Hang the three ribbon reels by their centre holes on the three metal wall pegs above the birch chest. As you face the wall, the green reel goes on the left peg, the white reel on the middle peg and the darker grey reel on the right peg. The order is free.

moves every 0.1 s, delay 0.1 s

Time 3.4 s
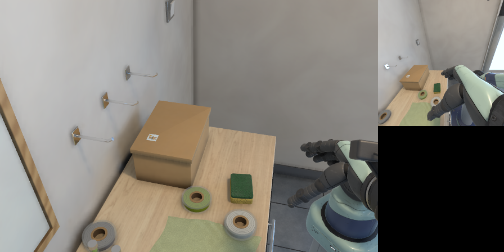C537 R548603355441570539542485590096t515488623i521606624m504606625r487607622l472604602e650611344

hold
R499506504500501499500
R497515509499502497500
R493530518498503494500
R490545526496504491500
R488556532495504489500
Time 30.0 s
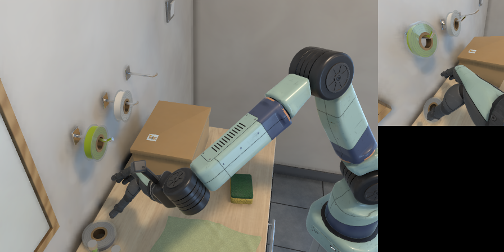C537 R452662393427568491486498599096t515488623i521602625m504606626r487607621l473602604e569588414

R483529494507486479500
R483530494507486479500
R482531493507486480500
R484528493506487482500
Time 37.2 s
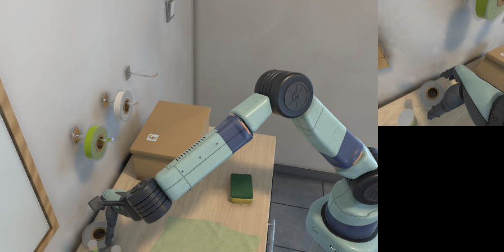C537 R442685389459590487461496592096t515490624i521599626m504604626r487604621l472601604e551603415

R490522496
R494513498
hold
hold
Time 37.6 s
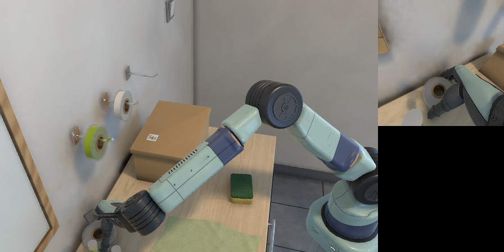C537 R439692388459590487461496592096t515490624i521601626m504604626r487604621l473599605e547607414

hold
hold
Rt500507501i500498500m500496500r500494500l500494503
Ri500498500
Rm500496499r500494500
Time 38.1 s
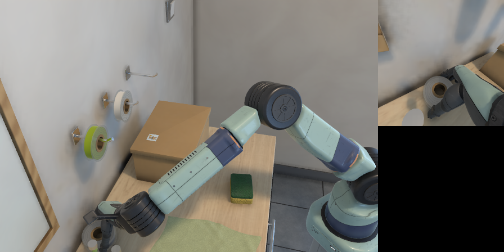C537 R439692388459590487461495592092t515493624i521599626m504601626r487600621l473595607e547607414

Rt500499500i500505499m500496500r500494500l500496502
Rm500495500r500494500l500496502
Rm500494500r500494500l500496501
Rr500494500l500494501
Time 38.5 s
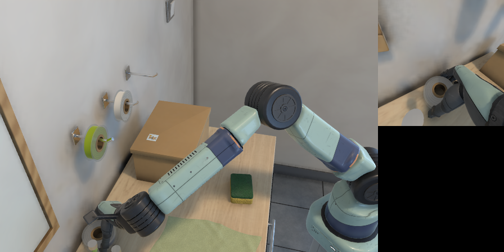C537 R439692388459590487461495592092t515492624i521601626m504596625r487594621l473589609e547607414

Rt500504501i500501500m501500500r500501501l499505498
Rt500512502i500498500m500499500l499510497
Rt500519503i500494502m500497501r500504500
R503496501499501501500t500518502i500493502m500494500r500502500
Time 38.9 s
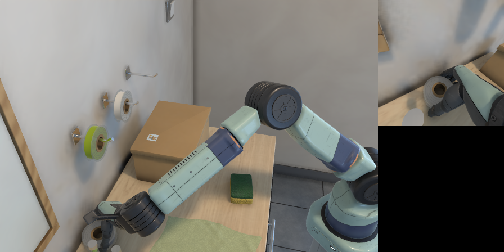C537 R439692388459590487461495592087t515497625i521600626m504598625r488594622l472594608e547607414

R509487504498503505500i500493502m500490500r500498500
R518473509497506510500i500492502r500499500
R527458514497509516500t500513501e535463506
R535450520496511519500m501491500
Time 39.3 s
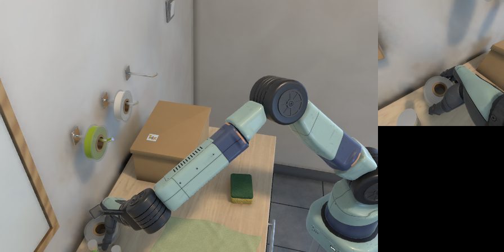C537 R443685390451586487466495594085t515497625i521599626m503597625r488594622l472596607e553601415

R539446524496511521500t500515501
R541447527496511522500
R542448529496511523500
R542450532496512523500
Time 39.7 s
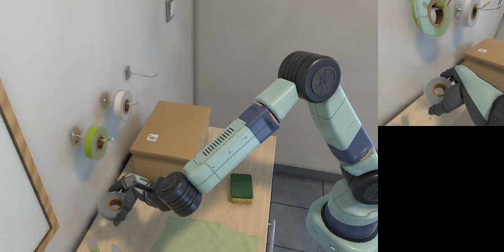C537 R455668398430571491479492598085t515497625i521599626m504597625r488594622l472596607e570587416

R542452534497512523500
R540455536497512523500
R538458538496511523500
R535461540495511523500
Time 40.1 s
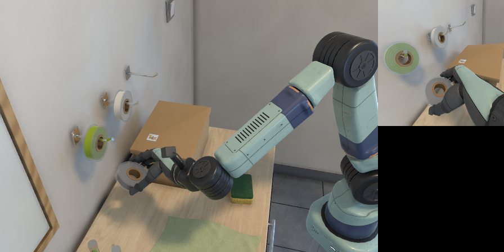C537 R467652409414551499494493600085t515497625i521599626m504597625r488594622l472596607e586578416

R532465542495511523500
R529469545494512522500
R526472547494512522500
R523476549493512522500
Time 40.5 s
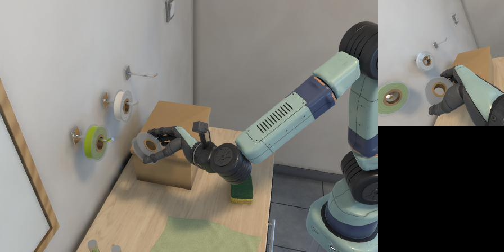C537 R476640424404529507508500600085t515497625i521599626m504597625r488594622l472596607e598575417

R521479550492512522500
R518483552491512522500
R516485554491511522500
R513488555491511522500
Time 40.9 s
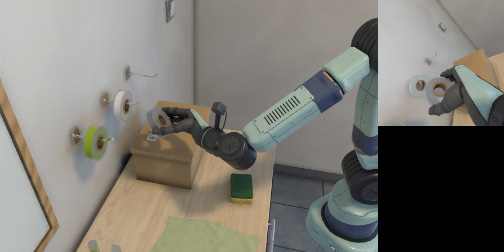C537 R482633440402506518519512597085t515497625i521599626m504597625r488594622l472596607e602574418

R511489555491511522500
R509489555490511522500
R508489555490511521500
R506489555490511521500e490503512
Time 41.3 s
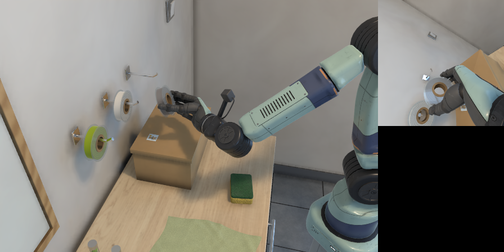C537 R485629458406485530525527593085t515497625i521599626m504597625r488594622l472596607e601574419

R503490554490511522500
R500491551491510521500
R498492544492508518500
R498494532494506513500i499495501
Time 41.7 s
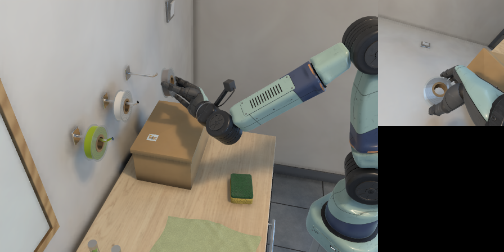C537 R486625475415469543527543586085t515498625i521599626m504597625r488594622l472596607e596575423

R498497518
hold
R500500503500500501500
hold
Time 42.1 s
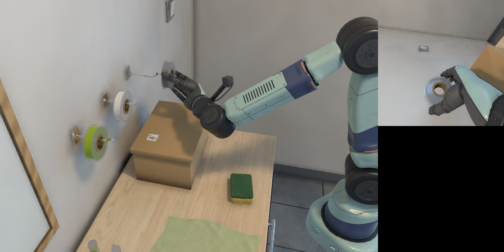C537 R486624480418465546527547584085t515498625i521599626m504597625r488594622l472596607e595576424

hold
hold
R492501500500501501500
R484501501500501502500
R474502503
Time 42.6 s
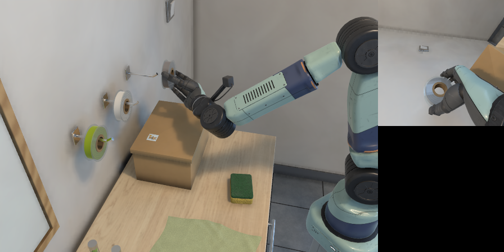C537 R485624480419464546527547584085t515498625i521599626m504597625r488594622l472596607e593577425

R470503506501500502500
R467505508
R466507509
R468508508500500500500
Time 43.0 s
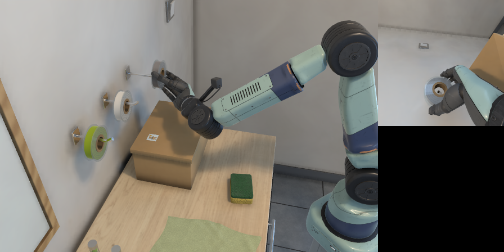C537 R476625482420462546526547584085t515498625i521599626m504597625r488594622l472596607e584580427

R471509507
R478509505
R485509504
R492506502
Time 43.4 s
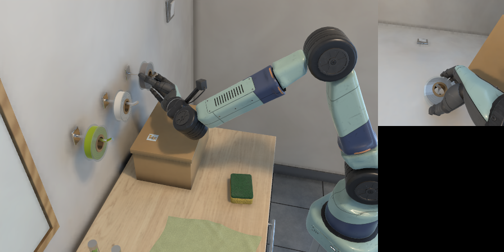C537 R467628484420462546526547584086t515498625i521599626m504597625r488594622l472596607e577584429

hold
hold
hold
Rt500511501i499495501m501493500
R501500500t500504500i500498500m500498500
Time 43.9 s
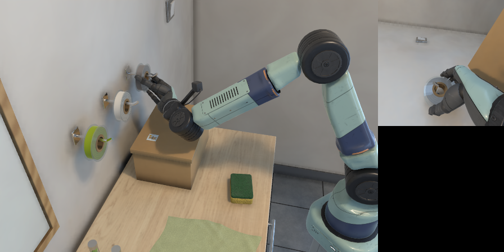C537 R465629485420462546526547584086t515497625i521599626m504597625r488594622l472596607e576585430

Rt500499500i500501500m500501500r500501500l500501500
R502500500t500497500i500503499m500503500r500504500l500503499
R503500500t500496500i500503499m500505500r500506500l500504498
R505500499t500493499i500503499m500509500r500509500l500507497
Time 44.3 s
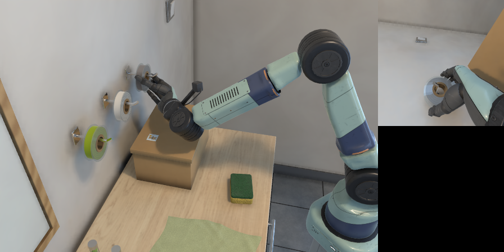C537 R466629485420462546526547584091t515494624i521601626m504599625r488597622l472597606e576584430

R511500497i500505499m500507500r500507500l500506497
R521500494i500506498m500503500r500506500
R536500490
R550499487r500502500l500501499
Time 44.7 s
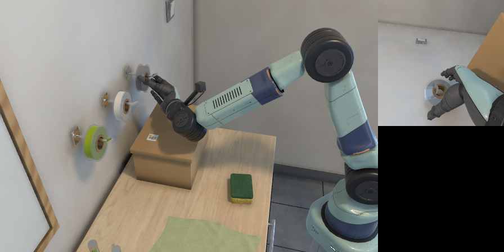C537 R470629484420462546526547584096t515489623i521604625m504607625r488606622l472603603e580582428

R561498484i500501500
R565496483
R560493484
R550491486
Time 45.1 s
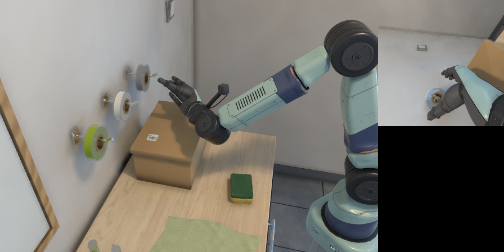C537 R488629479419462546526547584096t515488623i521606624m504606625r488607622l473601604e595576423

R533492491
hold
Rl499504498
hold
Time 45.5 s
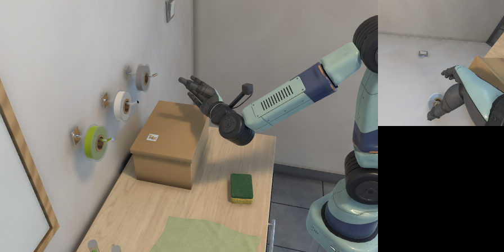C537 R499626476420462546526547584096t515488623i521606624m504606625r488607622l473601604e603574421

hold
hold
R500500500
hold
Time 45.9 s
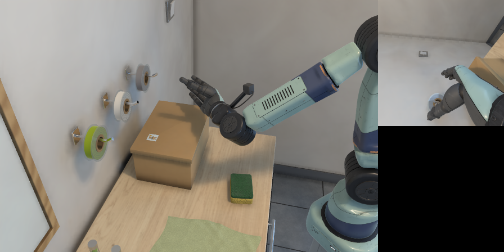C537 R499626476420462546526547584096t515488623i521606624m504606625r488607622l472605602e603574421

hold
hold
hold
hold
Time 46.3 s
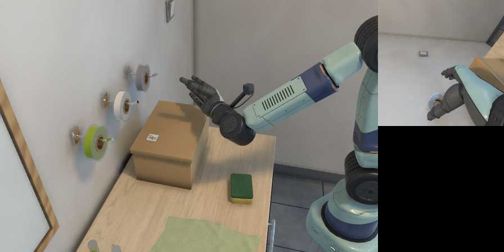C537 R499626476420462546526547584096t515488623i521606624m504606625r488607622l472605602e603574421

hold
hold
hold
hold
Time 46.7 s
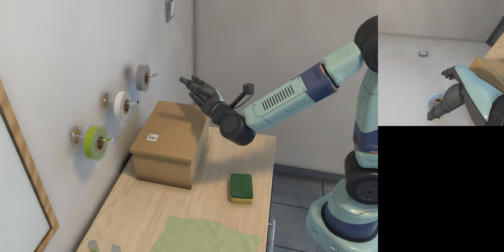C537 R499626476420462546526547584096t515488623i521606624m504606625r488607622l472605602e603574421

done
